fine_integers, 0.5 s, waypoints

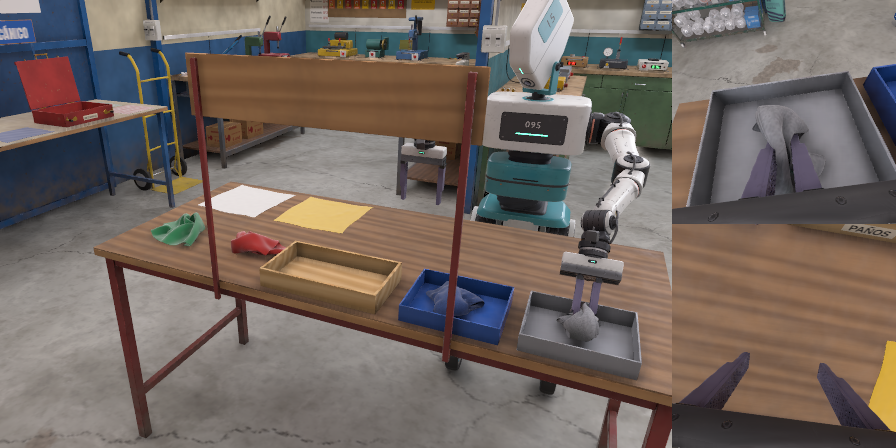R 434 -286 953, 0 0 -100, -4 -100 0, 102. L 807 198 832, 65 -2 -76, -3 -100 0, 18. Base. Camera 1971 86 1523, -85 -36 -39, -39 92 0
43362,-28596,95302,31386,-564,-13,10165,80703,19768,83218,29347,-466,10908,1844,0,0,0

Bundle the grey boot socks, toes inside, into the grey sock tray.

43366,-28595,95303,31386,-564,-13,10165,80738,19710,83211,29347,-450,10911,3953,11,-1,0
